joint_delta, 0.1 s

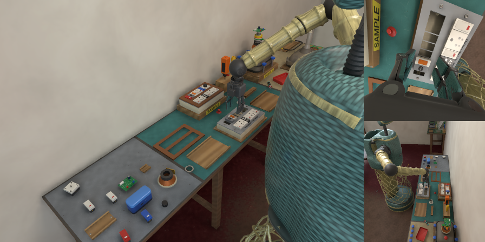R joints 110 45 47 117 -91 -58 -38, 644 -217 110, 1 0 -100, -97 -25 -1, 53. Torso joints 718. Camera -211 624 933, 68 -41 -61, -55 -84 -6

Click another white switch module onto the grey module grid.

R499498500498501500500500
